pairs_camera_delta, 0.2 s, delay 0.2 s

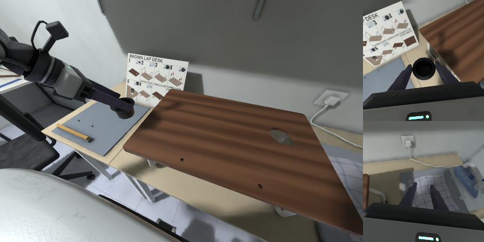R 583 75 241, 44 20 88, 74 48 -48, 45. L -205 -67 412, 45 23 86, 70 50 -50, 79. Base. Head 22 45. Camera 502, 0 -71 -70

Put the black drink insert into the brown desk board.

R: position x=+0 y=+0 z=+0 | L: position x=+100 y=-24 z=-40 rotation rx=-0.1 ry=+4.6 rz=+4.0 grip=-3 | base forward=+0 left=+0 turn_left=+0.0 | head pan=-0.1 tilt=+0.0
